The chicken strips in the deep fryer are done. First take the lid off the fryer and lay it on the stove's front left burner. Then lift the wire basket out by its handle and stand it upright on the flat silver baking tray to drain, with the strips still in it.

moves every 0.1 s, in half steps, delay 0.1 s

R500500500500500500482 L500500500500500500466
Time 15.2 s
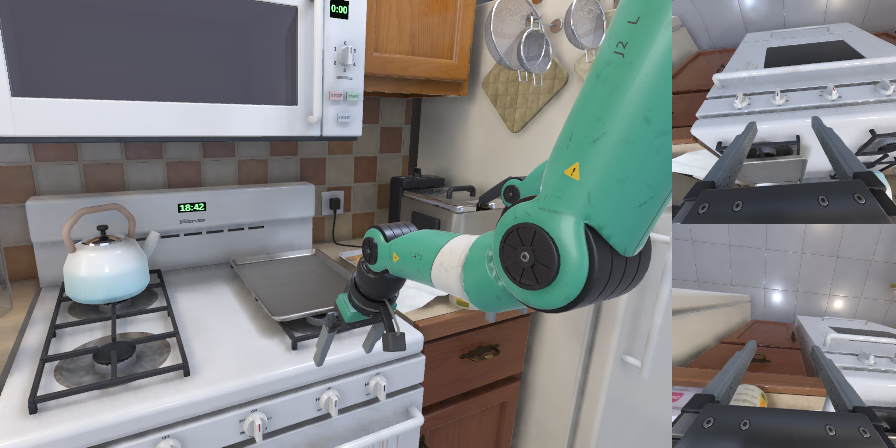C514 R591598448500600500411500455080e613494411 L507597408478588543411500454080e547525330

R497510502504498500500 L502492511503502501500
R491524505513494499500 L505478529508506502500
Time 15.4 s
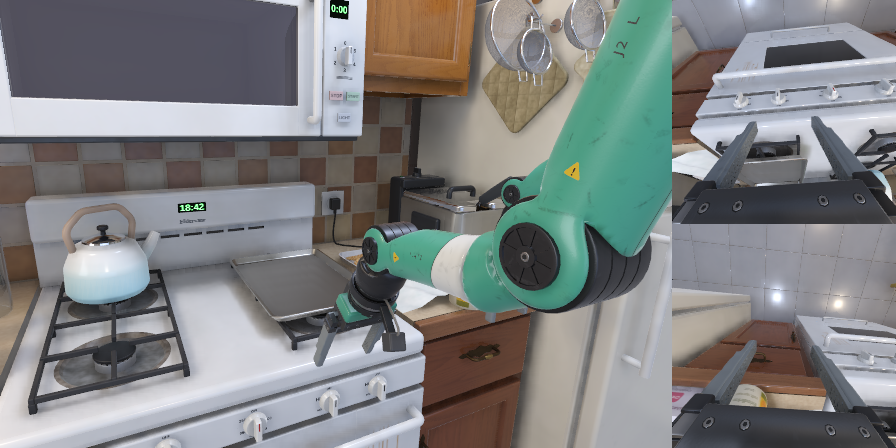C514 R591598448500600500411500455073e613494411 L507597408478588543411500454072e547525330

R486538508525492499500 L510460550514512504500
R482548513534488499500 L515444565518516503500
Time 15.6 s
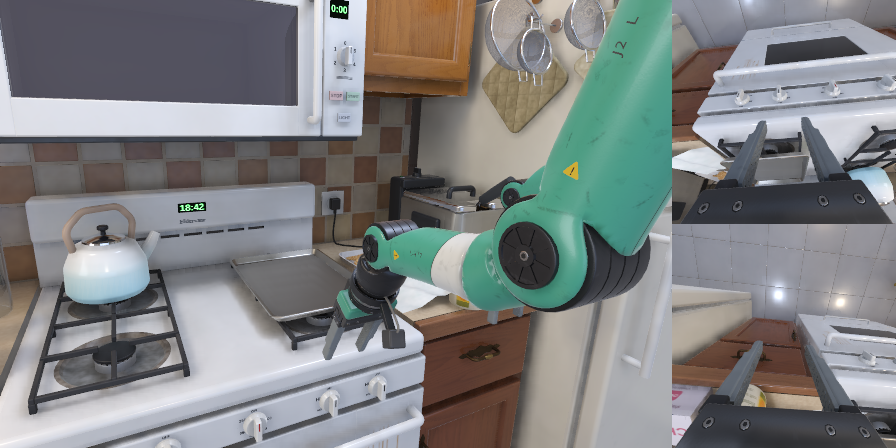C514 R590601449500600506412503452062e613498408 L508595411479586546410501457046e547525331

R478546517542486501500e504562438 L518434575521520504500
R476542518546484504500e518576423 L522426582522522506500
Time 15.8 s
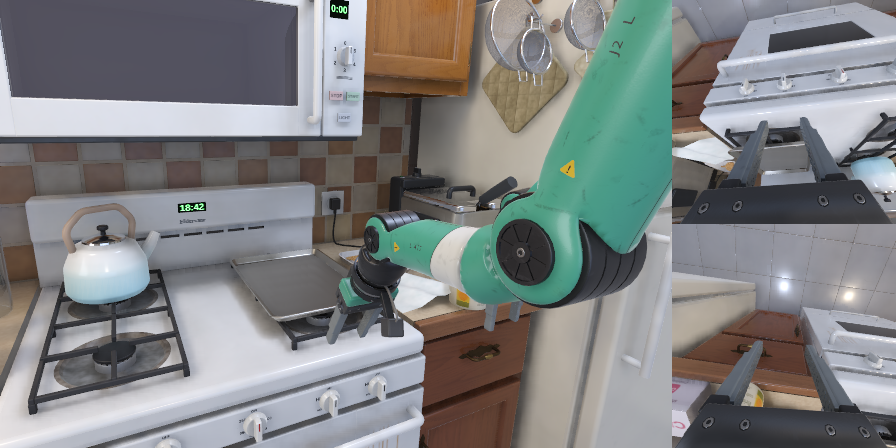C514 R589604450500599513413507451062e613499406 L509591416480584550408502460046e547525331

R479530519547484505500e528576420 L526422585523524508500
R480520521546484508500e531568425 L525418587524526509500
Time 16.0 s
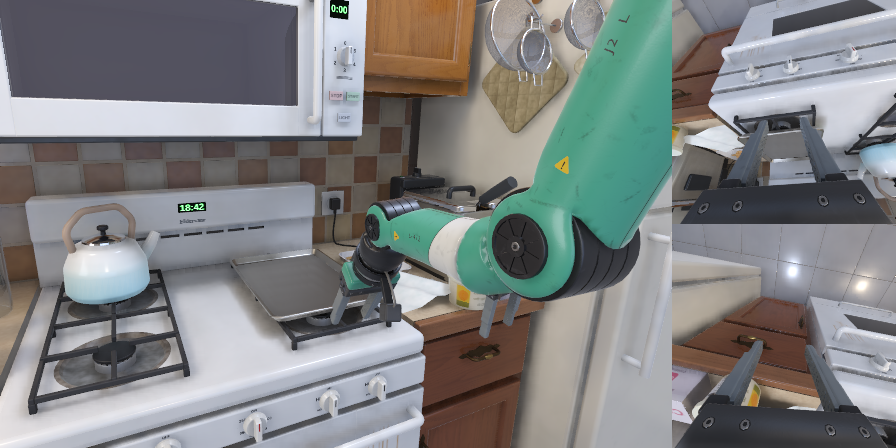C514 R587608451499597526416513448062e614505401 L511585422482580556406502466046e547524333

R481508520545484511500e535560432 L527418586522526510500
R481498520545482514500 L528420585520528511500
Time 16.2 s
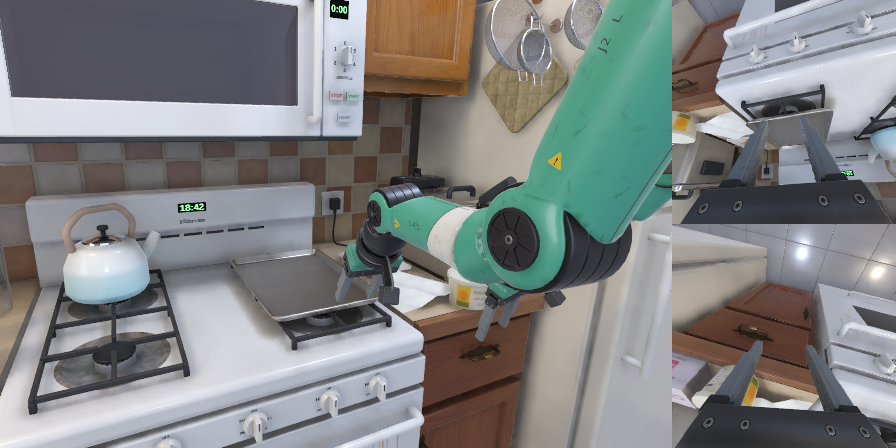C514 R585609453495592538418518446062e616511394 L513578430484576563404502473046e546523335

R483488519545482514500 L528418585518528511500
R485480518543480515500 L530420584516528512500
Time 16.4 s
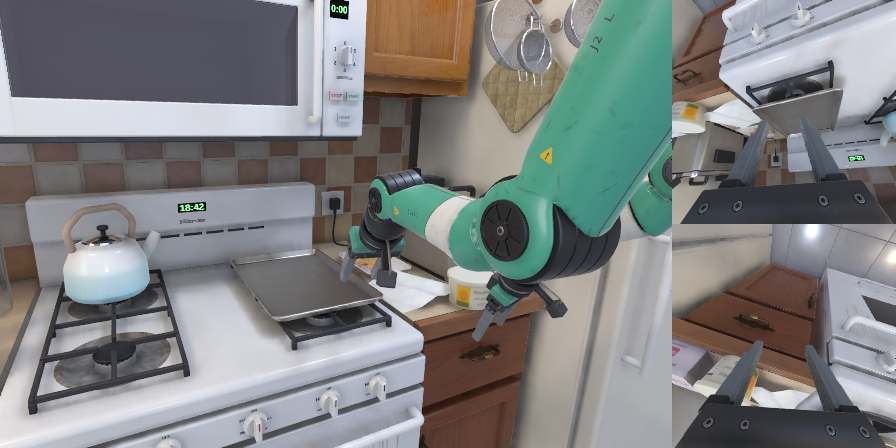C514 R584609454490587549420522445062e619515389 L515572437486572568402500481046e546522338

R486472515543478515500 L530420584514528513500
R489464513541476516500 L530420584515528514500
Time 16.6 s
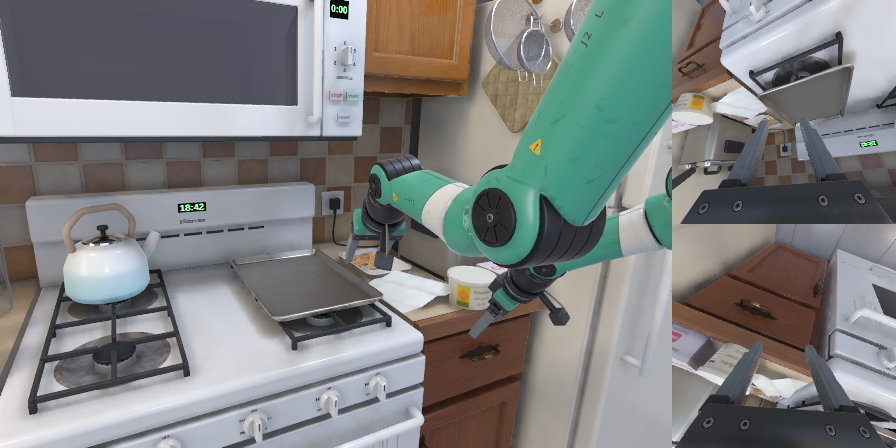C514 R583607456484580558422525443062e622518385 L517565444490568572401497489046e545521341

R491458508541474516500 L529422583513528515500
R494452506538474515500 L529422583512528514500
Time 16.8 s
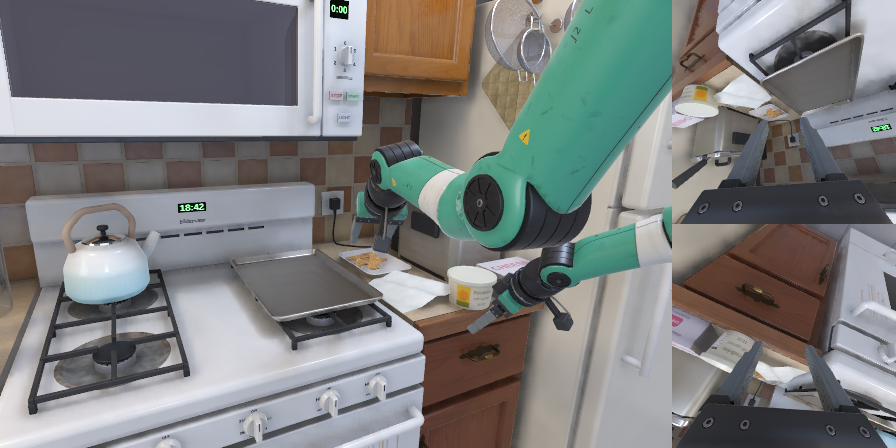C514 R582604457476572565425529441062e625521381 L520558451493565576400493496046e544519346

R496452500537470513500 L530424580511528512500
R501450497534468511500 L529426575511526512500
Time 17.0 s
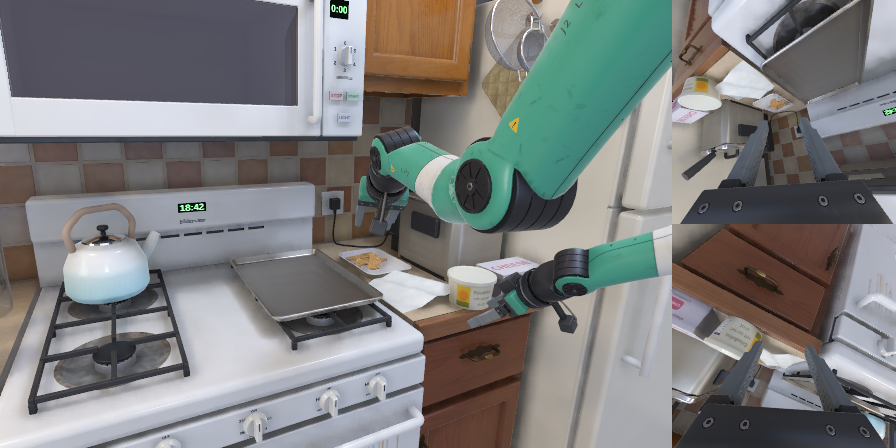C514 R581601457468563571428532439062e629523377 L522552458496562578401489504046e543516350

R501450495531466510500 L526434566510522510500
R501454490526466508500 L519446554507518508500
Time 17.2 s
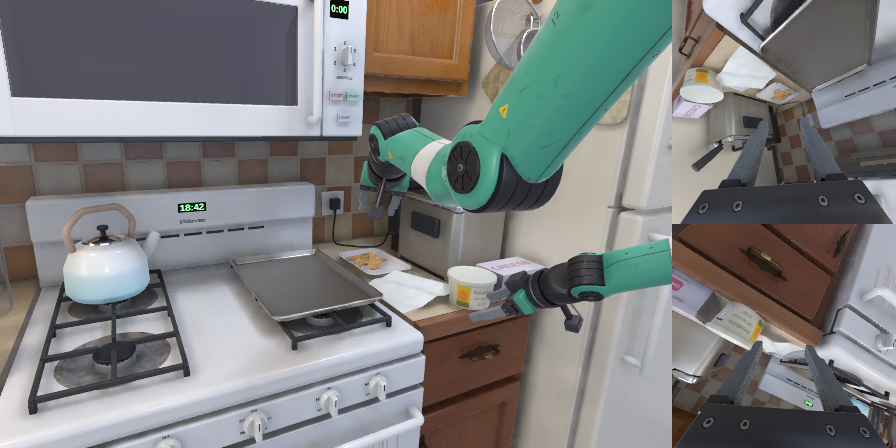C514 R581596457458553573434537435062e635525372 L525545465501559581402485512046e542511357

R494452490523464508500 L515458542506514506500
R484446488519462510500 L509474527
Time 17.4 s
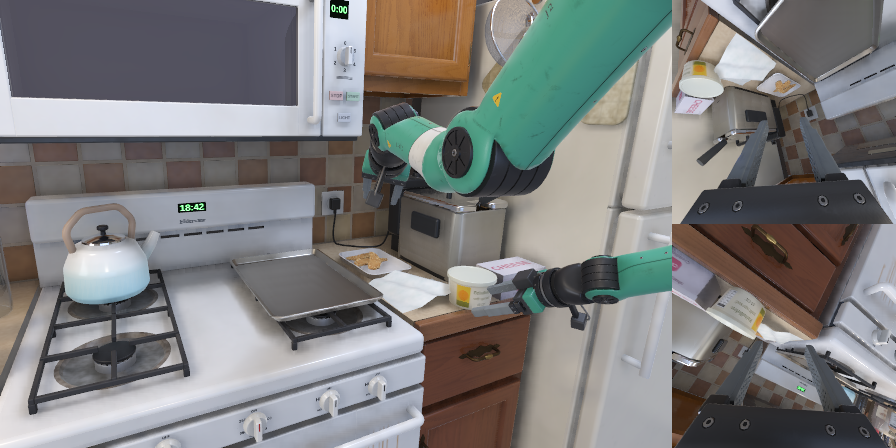C514 R581593456451548573438540432062e636526371 L526542468503558581403483516046e542509359

R473434490516458512500
R464422493511456512500
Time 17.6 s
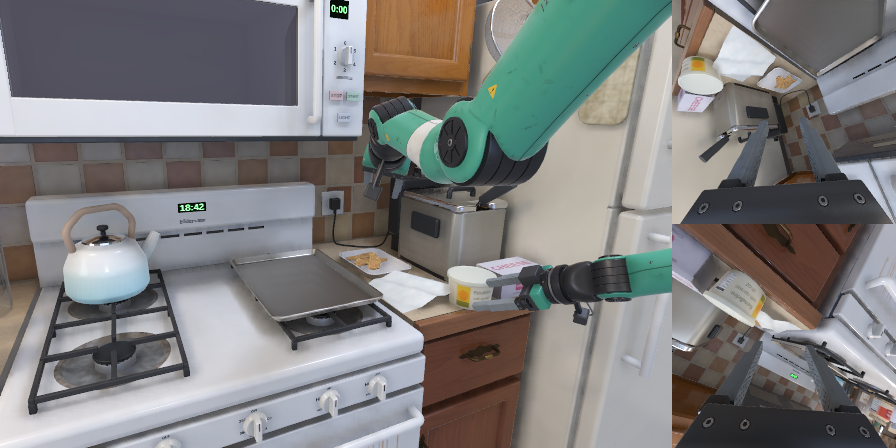C514 R579589456442543570445542428062e638526369 L527539471504557582403482518046e541507361

R461412497510454513500
R461402500510454513500
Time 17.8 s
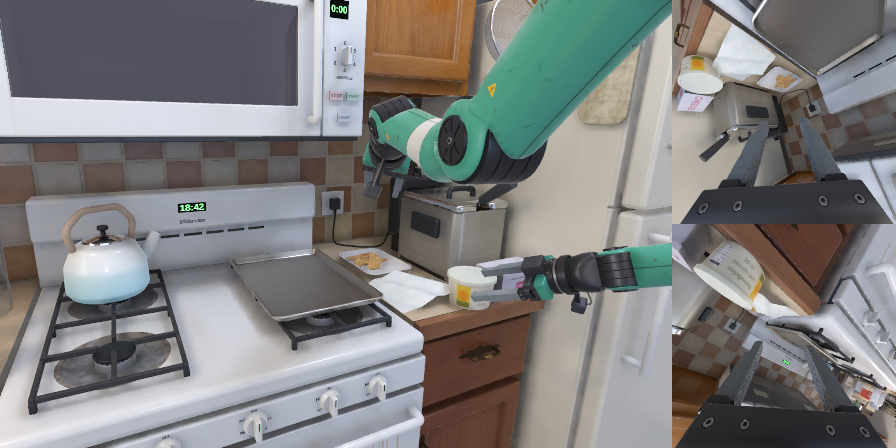C514 R575580455430538561455543422062e640527369 L527539471504557582403482518046e541506362

R464394502509454511500
R470386504508452509500
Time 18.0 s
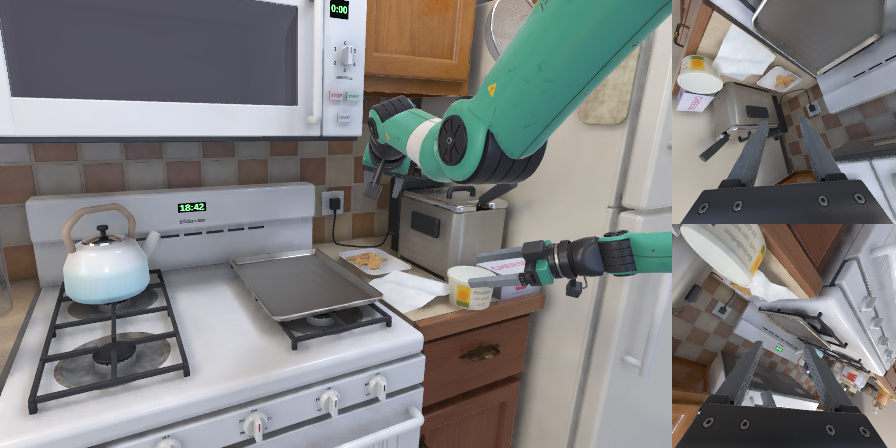C514 R573574455424534555461543419062e640526370 L527539471504557582403482518046e541506362

R477380504507452508500
R489374502506452503500
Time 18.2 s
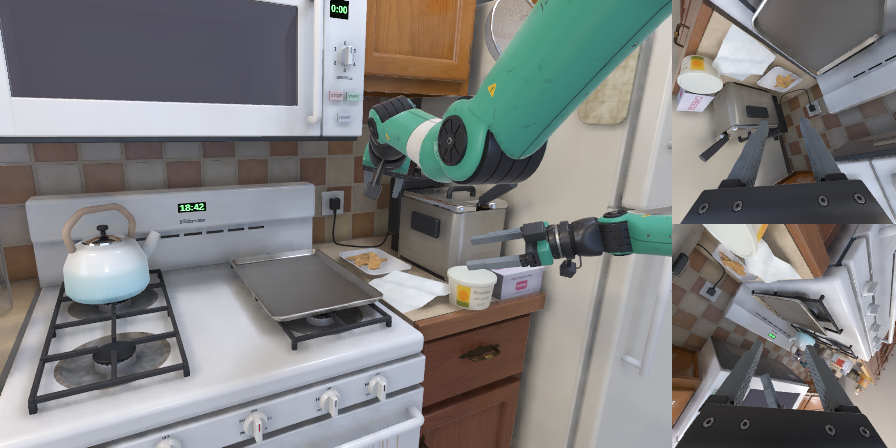C514 R571565455416531545471544415062e640526372 L527539471504557582403482518046e541506362

R500370500508452498500
R514370496508454493500
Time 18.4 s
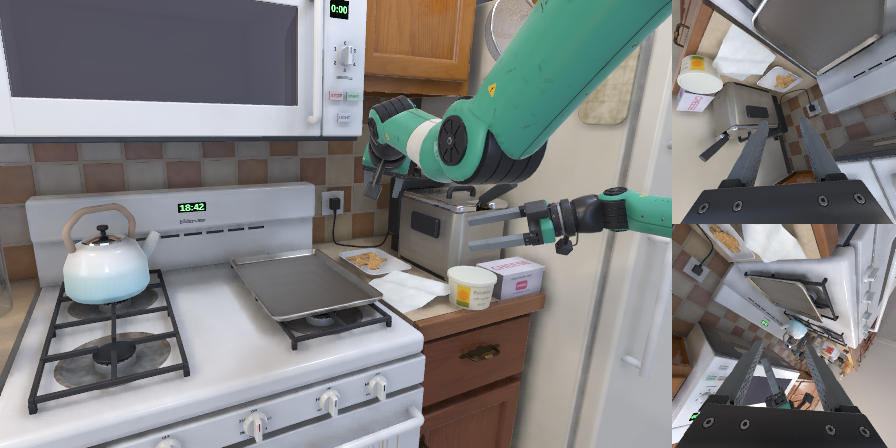C514 R570554456411530534482546413062e640525376 L527539471504557582403482518046e541507362

R522376494507456489500
R530392492506462487500
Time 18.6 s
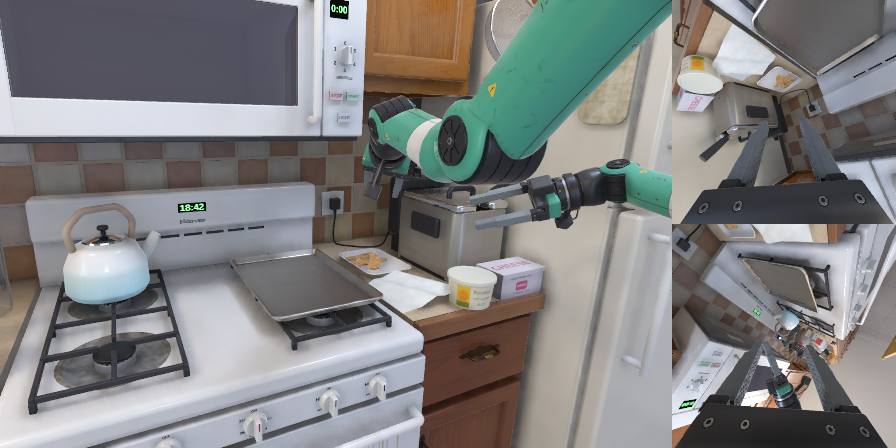C514 R572541455407532520498548413062e641523384 L527539471504557582403482518046e541507362

R529412490506468487500
R521446493
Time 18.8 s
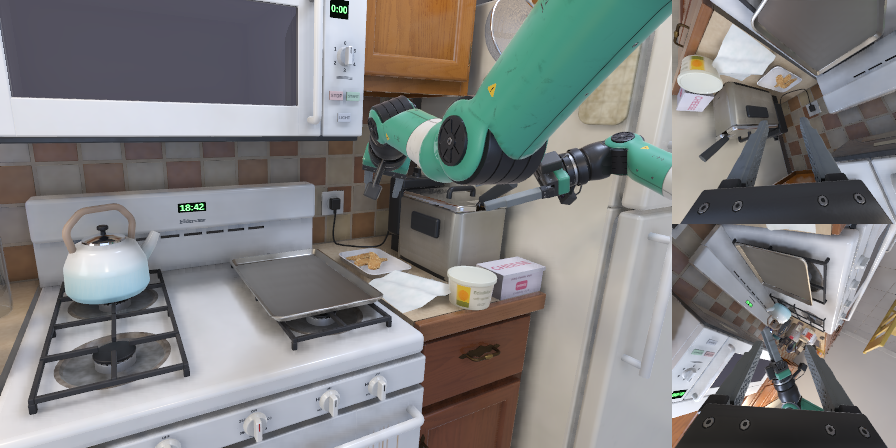C514 R574535455407535514506550413062e641522387 L527539471504557582403482518046e541507362

hold
R501492497
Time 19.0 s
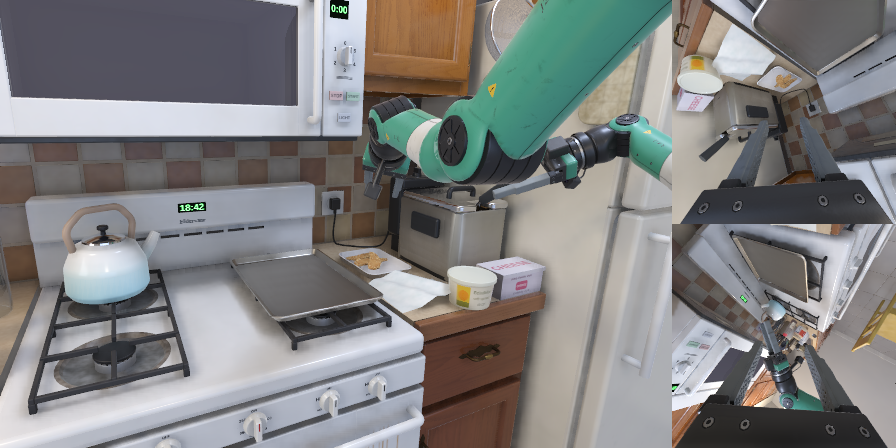C514 R576531454408537509512550415062e641520390 L527539471504557582403482518046e541507362

hold
R498498501
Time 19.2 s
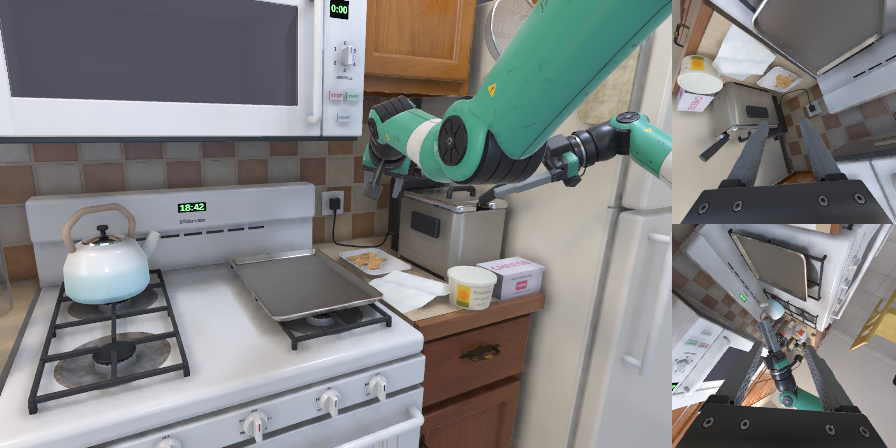C514 R575530454408537508513551415062e641519391 L527539471504557582403482518046e541506362

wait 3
R498498501
hold
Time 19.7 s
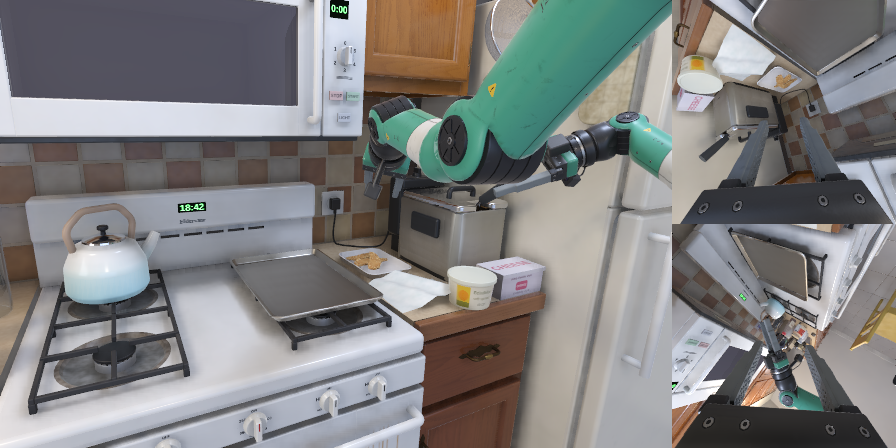C514 R575530454407537508513551415062e641519391 L527539471504557582403482518046e541506362

hold
hold
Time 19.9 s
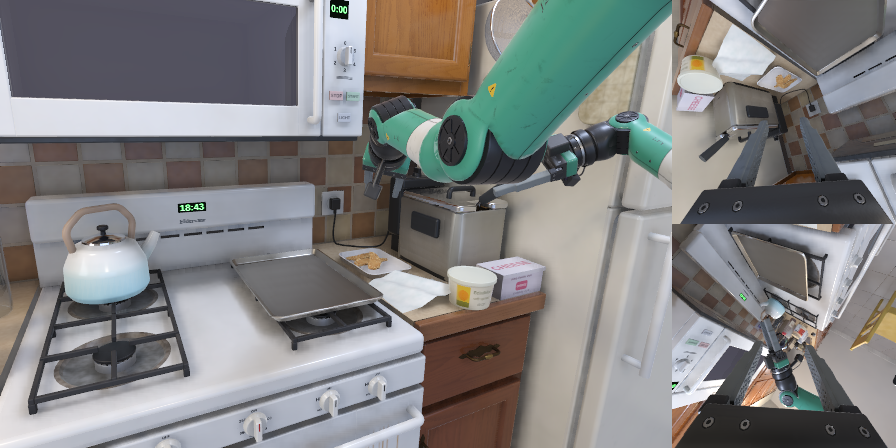C514 R575530454407537508513551415062e641519391 L527539471504557582403482518046e541506362

hold
B502501497
B507505489
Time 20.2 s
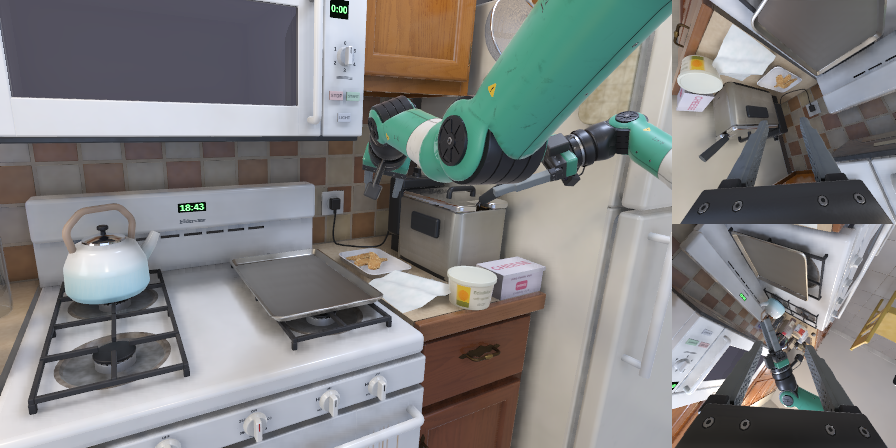C514 R575530454407537508513551415062e641519391 L527539471505557582403482518046e541506362

B515510478
B523514466
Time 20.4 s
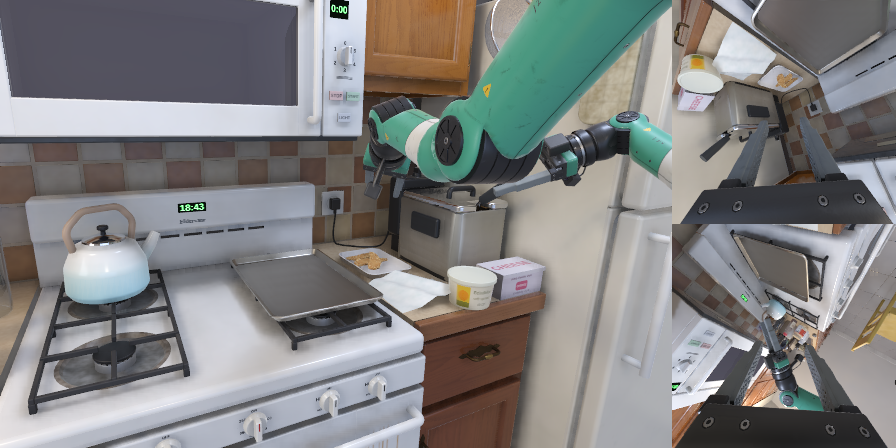C514 R576530456408537511510551414062e640519392 L528539474507557582404482521046e539507365

B531518455
B538522445
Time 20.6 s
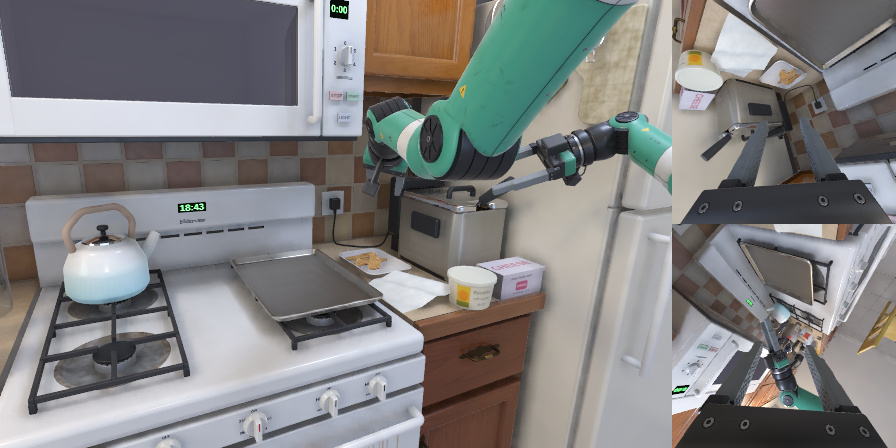C514 R578530461409537516505551414062e638519393 L531539482511557581405482526046e536507372

B544526437
B549528429
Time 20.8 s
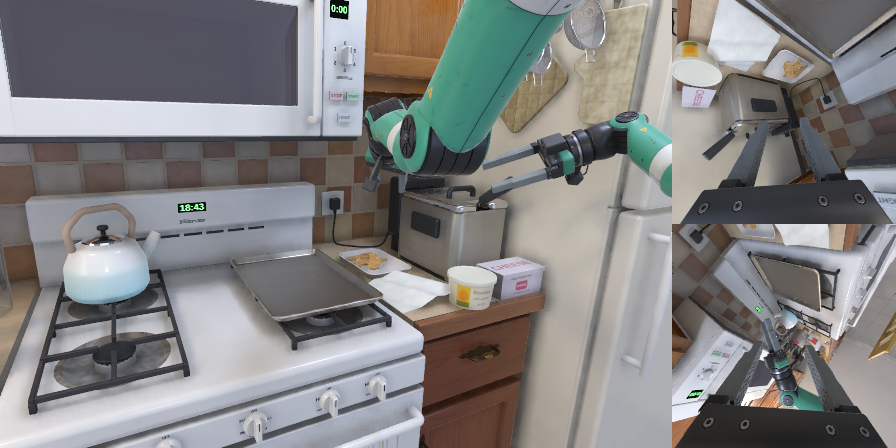C514 R580530468410537524498551414062e634519395 L535539493518557580408482534046e531506383

B553530423
B557532419
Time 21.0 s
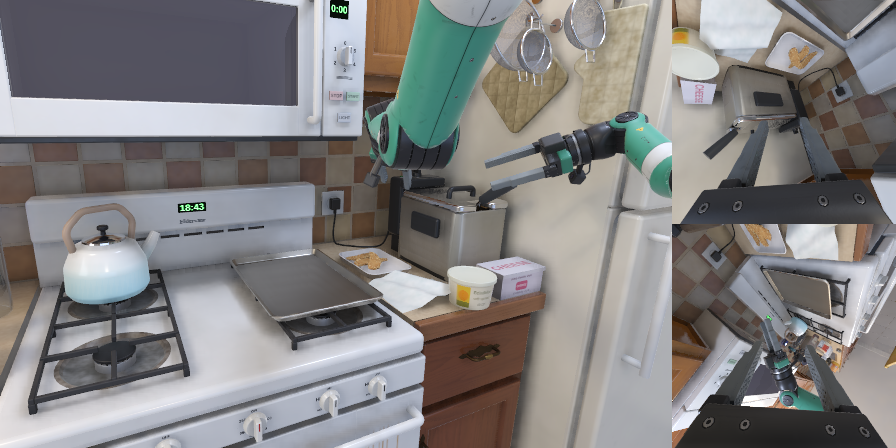C514 R584530476413537534489551415062e630519397 L542539505527557578412482544046e526506397

B559533416
B560533414
